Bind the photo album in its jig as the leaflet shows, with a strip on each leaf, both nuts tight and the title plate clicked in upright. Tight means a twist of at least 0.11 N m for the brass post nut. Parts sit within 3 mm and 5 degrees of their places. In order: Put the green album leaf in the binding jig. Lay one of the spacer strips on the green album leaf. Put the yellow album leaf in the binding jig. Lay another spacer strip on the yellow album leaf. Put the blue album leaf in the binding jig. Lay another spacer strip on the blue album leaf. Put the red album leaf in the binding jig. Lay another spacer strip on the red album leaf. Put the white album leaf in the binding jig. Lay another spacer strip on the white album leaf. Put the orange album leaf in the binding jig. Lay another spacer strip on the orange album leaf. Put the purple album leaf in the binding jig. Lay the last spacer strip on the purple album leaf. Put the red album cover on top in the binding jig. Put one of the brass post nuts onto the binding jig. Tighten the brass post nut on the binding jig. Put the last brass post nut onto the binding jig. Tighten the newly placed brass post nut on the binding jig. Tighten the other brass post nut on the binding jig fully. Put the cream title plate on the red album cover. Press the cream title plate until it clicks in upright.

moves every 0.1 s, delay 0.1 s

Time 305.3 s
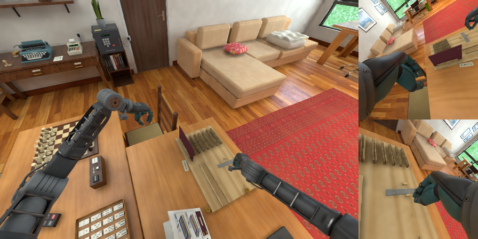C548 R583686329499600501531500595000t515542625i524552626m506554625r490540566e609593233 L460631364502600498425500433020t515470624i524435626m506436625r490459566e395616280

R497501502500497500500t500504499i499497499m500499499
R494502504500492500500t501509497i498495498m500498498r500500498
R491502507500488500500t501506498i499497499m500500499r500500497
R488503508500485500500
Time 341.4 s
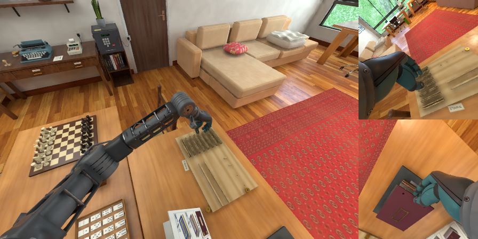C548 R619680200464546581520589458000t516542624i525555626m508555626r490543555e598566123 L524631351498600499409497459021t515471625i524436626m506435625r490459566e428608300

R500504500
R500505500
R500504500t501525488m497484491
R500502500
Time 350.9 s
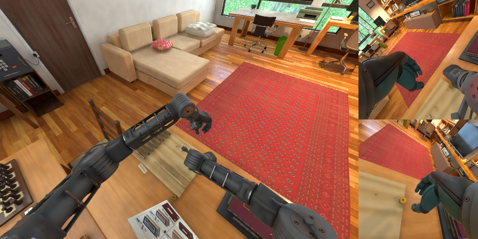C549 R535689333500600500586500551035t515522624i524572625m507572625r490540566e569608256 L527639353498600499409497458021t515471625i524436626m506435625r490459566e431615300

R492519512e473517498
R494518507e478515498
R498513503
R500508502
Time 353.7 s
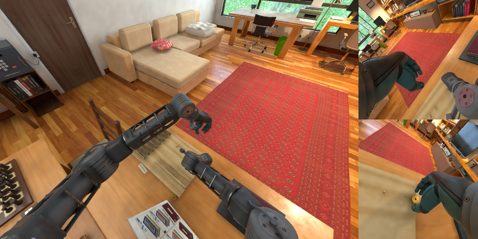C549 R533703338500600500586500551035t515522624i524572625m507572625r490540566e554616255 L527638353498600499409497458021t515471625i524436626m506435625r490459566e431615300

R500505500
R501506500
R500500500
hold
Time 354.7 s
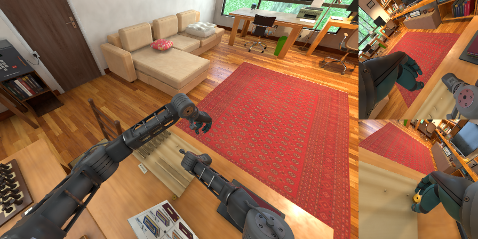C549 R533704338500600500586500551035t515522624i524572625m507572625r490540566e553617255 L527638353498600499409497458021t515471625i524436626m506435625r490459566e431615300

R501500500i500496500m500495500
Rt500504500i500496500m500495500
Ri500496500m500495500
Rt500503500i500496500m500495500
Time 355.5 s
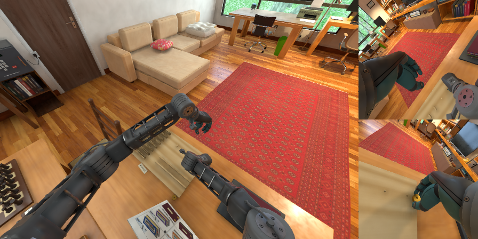C549 R533704338500600500586500551019t515528625i524563625m507561626r490540566e553617255 L527638353498600499409497458021t515471625i524436626m506435625r490459566e431615300

Rt501510498i499497499m499496498r500501498
Rt501515496i499496498m500494497r500500497
Rt501511497i499496498m500495498
Rt501511497i499494498m500494498r500500497
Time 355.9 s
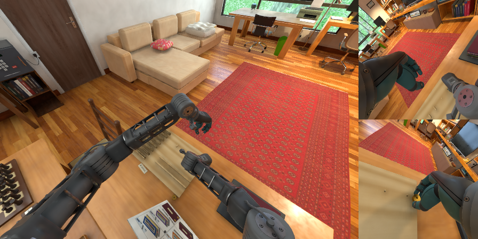C549 R533704338500600500586500551017t515529624i524562626m506560625r490540564e553617255 L527639353498600499409497458021t515471625i524436626m506435625r490459566e431615300

Rr500500497
hold
Rr500500497
Rt500512497
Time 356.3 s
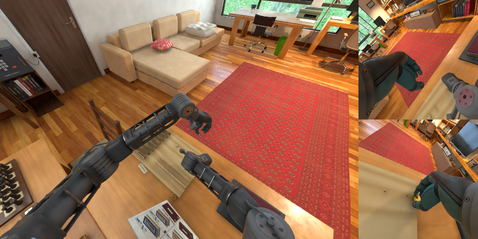C549 R533704338500600500586500551016t515530624i524562625m506560625r490540561e553617255 L527638353498600499409497458021t515471625i524436626m506435625r490459566e431615300

R500499500r500501497
R500498500m500494497
R500495500t501512497i499493498m500493497
R500491499r500501499
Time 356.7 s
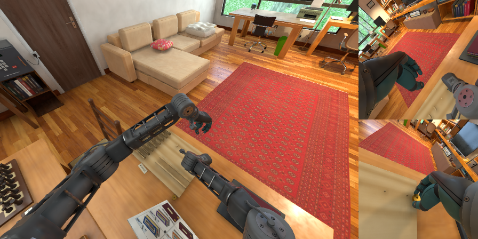C549 R533704338500600500586500551016t515530624i524562625m506560625r490541557e553616255 L527638353498600499409497458021t515471625i524436626m506435625r490459566e431615300

R503485496501501500500t501513496
R507480491500502500500t501514496r500501499
R514477483500503500500r500501499
R520477475500505500500t501515496i499493498
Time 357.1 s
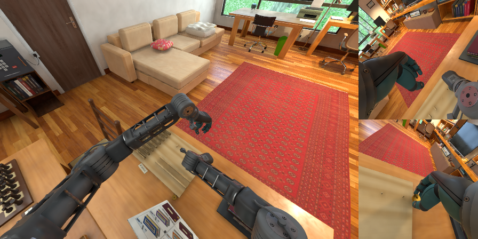C549 R534698336500600500587499549016t515530624i524562625m506559625r490542556e560614255 L527638353498600499409497458021t515471625i524436626m506435625r490459566e431615300

R527478467500506500500
R530479462499507500500
R533481459499508500500
R533483459499508501500
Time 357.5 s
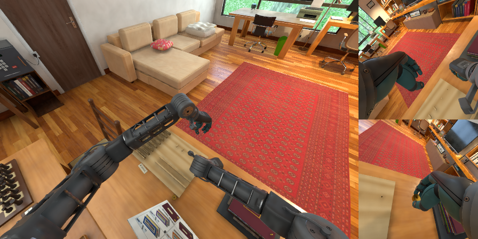C549 R544688324501600501591499543016t515530624i524562625m506560625r490543556e580610250 L527638353498600499409498458021t515471625i524436626m506435625r490459566e431615300

R533484458499508501500e542486477
R534485458499508500500e539484476
R534487457499508500500e536486473
R534489457499508500500e534490468
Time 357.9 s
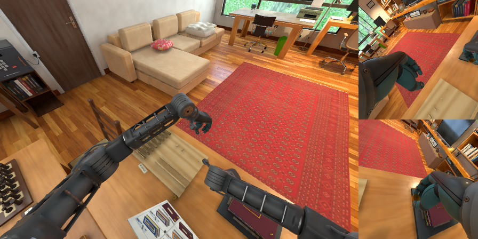C549 R558681306500600501595500532016t515530624i524562625m506560625r490543556e598605240 L527638353498600499409498458021t515471625i524436626m506435625r490459566e431615300

R535490456499508500500
R535492456500508500500
R535493456500508500500
R534495457499508500500
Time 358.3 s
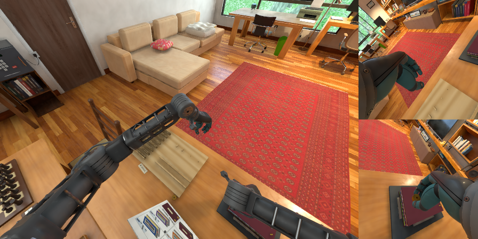C549 R573676288500600501598500521016t515530624i524562625m506560625r490543556e612601226 L527639353498600499409498458021t515471625i524436626m506435625r490459566e431615300

R534496457499508500500
R534498457499508500500
R533502459500507500500
R529506463500506500500
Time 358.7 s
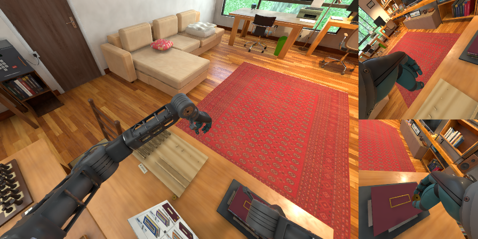C549 R587674270500600501600500510016t515530624i524562625m506560625r490543556e622596207 L527639353498600499409498458021t515471625i524436626m506435625r490459566e431615300

R522509472499505500500
R514511482499504500500
R507511492
R503508497
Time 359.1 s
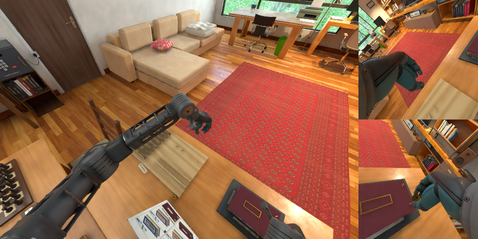C549 R596678258500600500600500502016t515530624i524562625m506560625r490543556e625594195 L527639353498600499409498458021t515471625i524436626m506435625r490459566e431615300

R501504500
hold
hold
R498503500500500499500
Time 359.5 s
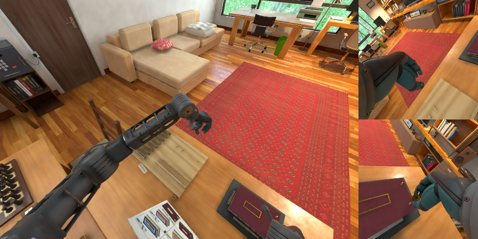C549 R597680257500600500600500502016t515530624i524562625m506560625r490543556e625595194 L527639353498600499409497458021t515471625i524436626m506435625r490459566e431615300

R498507500
R497511500499500499500
R498512500
R498510501500500499500
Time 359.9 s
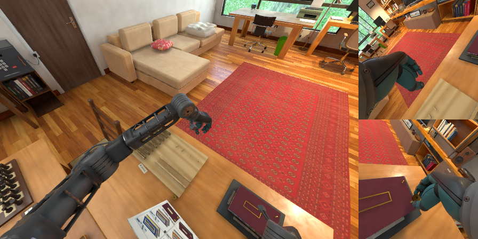C549 R597683257501600499600499502016t515530624i524562625m506560625r490543556e625596196 L527639353498600499409497458021t515471625i524436626m506435625r490459566e431615300

R500507500
hold
hold
R500500500
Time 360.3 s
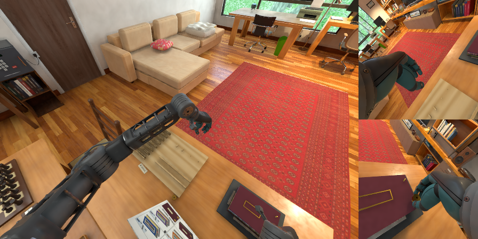C549 R596686257502600500600498502016t515530624i524562625m506560625r490543556e624598197 L527639353498600499409497458021t515471625i524436626m506435625r490459566e431615300

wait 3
R499501500499500499500t502514496
R499503500
R499504500
R500505499
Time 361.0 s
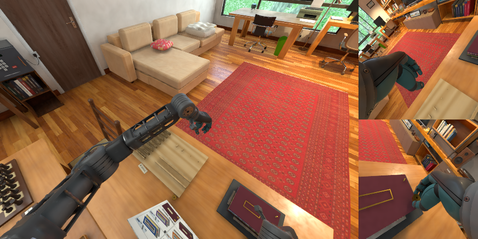C549 R596687257503600499600497502016t516530624i524562625m506559625r490543556e624599198 L527639353498600499409497458021t515471625i524436626m506435625r490459566e431615300

R501505500
R500505500
R500499500
hold
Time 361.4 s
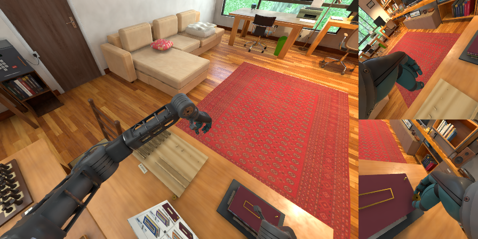C549 R596688257503600499600497502016t516530624i524562625m506559625r490543556e623599198 L527639353498600499409497458021t515471625i524436626m506435625r490459566e431615300

hold
hold
R500500500
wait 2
R500498500
R500497500
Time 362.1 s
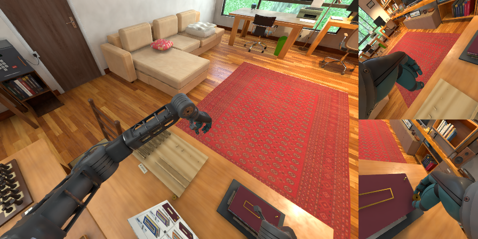C549 R596688257503600499600497502016t516530624i524562625m506559625r490543556e623599198 L527639353498600499409497458021t515471625i524436626m506435625r490459566e431615300

R501496500
hold
R500498500
hold
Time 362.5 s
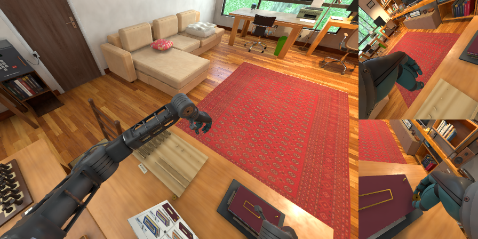C549 R596687257503600499600497502016t516530624i524562625m506559625r490543556e624599198 L527639353498600499409497458021t515471625i524436626m506435625r490459566e431615300

hold
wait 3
R501501500501500500500
R501502499
R501502498502500501500
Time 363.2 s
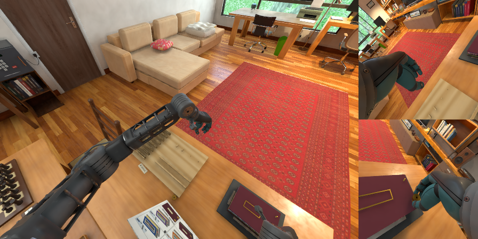C549 R597687257503600500600497502016t516530624i524562625m506559625r490543556e624598198 L527639353498600499409497458021t515471625i524436626m506435625r490459566e431615300

R501502499
R502504499502500501500
R501505500
R500505499
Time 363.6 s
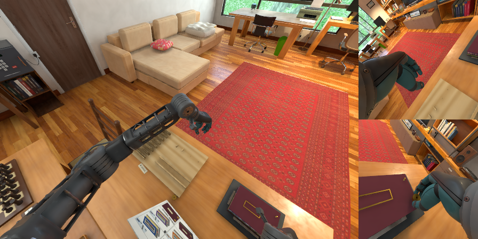C549 R597688257501600502600499502016t516530624i524562625m506559625r490543556e624598196 L527639353498600499409497458021t515471625i524436626m506435625r490459566e431615300

R500505500
R500505500
R500504500
hold
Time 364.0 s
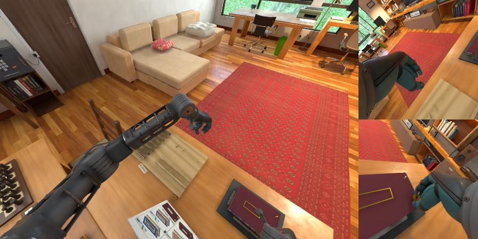C549 R597690257501600502600499501016t516530624i524562625m506559625r490543556e624599196 L527639353498600499409497458021t515471625i524436626m506435625r490459566e431615300

hold
R500500500500521500500
R500500500501543501500
R500501501501554501500
